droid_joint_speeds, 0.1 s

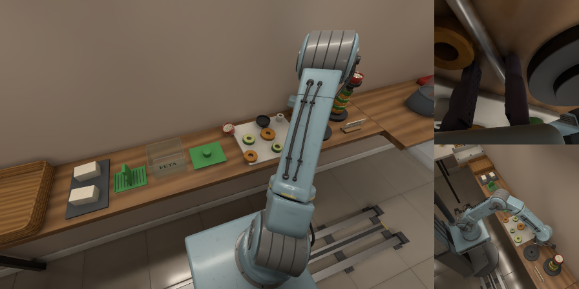R joints 33 41 -15 90 -5 64 154, 460 -374 15, -5 6 -100, -71 -71 0, 26. Torso joints 471. Base. Camera 12 160 573, 60 -20 -78, -32 -95 0

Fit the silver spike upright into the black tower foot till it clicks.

[0.00, 0.00, 0.00, 0.00, 0.00, 0.01, 0.00, 1.00, 0.000, 0.000, 0.000, 0.00]
